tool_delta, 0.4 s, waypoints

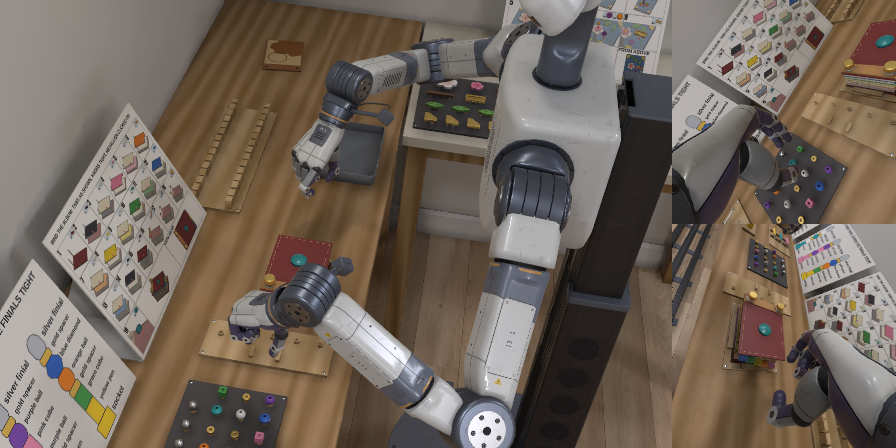R 34 1176 1437, 0 100 0, -58 0 -81, 26, tips 16 18 106, 16 75 107, 6 43 74, -10 40 66, -21 39 59. L -54 1151 1010, 0 100 0, 77 0 -64, 32, tips 15 -23 124, 24 -70 125, 6 -70 125, -10 -40 66, -22 -39 59. Base. Camera 1325, 4 66 75, 100 -6 0

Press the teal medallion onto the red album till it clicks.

R479441480500500538499t500500500i500500500m500500500r500500500l500500500 L500500500500500500500t500500500i500500500m500500500r500500500l500500500 B500500500
